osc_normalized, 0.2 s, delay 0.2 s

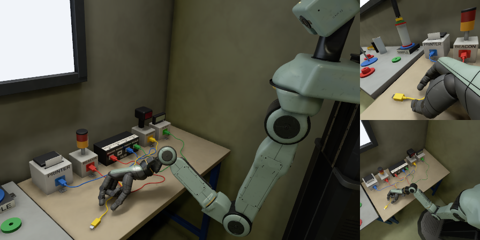R 595 83 32, 16 73 -67, 98 -20 2, 14, tips 19 33 148, 21 80 150, 8 52 89, -13 49 80. Base. Camera 283 722 666, 14 -91 -40, -98 -19 10

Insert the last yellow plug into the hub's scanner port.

[0.015, 0.130, -0.023, 0.007, 0.000, -0.024, 0.75, 0.000, 0.000, 0.000, 0.000, 0.000, 0.000, 0.000, 0.000, 0.000, 0.000, 0.000, 0.000, 0.000, 0.000, 0.000]
